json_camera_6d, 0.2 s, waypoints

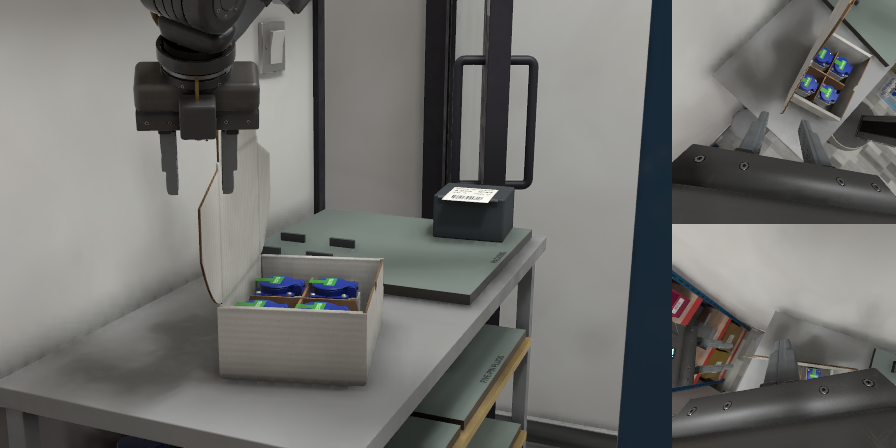R -127 -205 1047, -64 77 7, -18 -23 96, 0. L -134 -44 916, -7 77 64, 99 -3 14, 42. Base. Camera 424, 0 -97 -24
{"right": {"position": [-0.127, -0.205, 1.047], "rotation": [-0.750, -0.596, -0.285, -0.177, -0.234, 0.956], "gripper": 0.000}, "left": {"position": [-0.134, -0.044, 0.916], "rotation": [-0.122, -0.641, 0.758, 0.990, -0.027, 0.137], "gripper": 0.042}, "base": [0.000, 0.000, 0.000]}

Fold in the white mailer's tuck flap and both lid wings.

{"right": {"position": [-0.149, -0.182, 1.030], "rotation": [-0.740, -0.573, -0.353, -0.271, -0.227, 0.936], "gripper": 0.000}, "left": {"position": [-0.133, -0.044, 0.916], "rotation": [-0.122, -0.641, 0.757, 0.990, -0.027, 0.137], "gripper": 0.042}, "base": [0.000, 0.000, 0.000]}
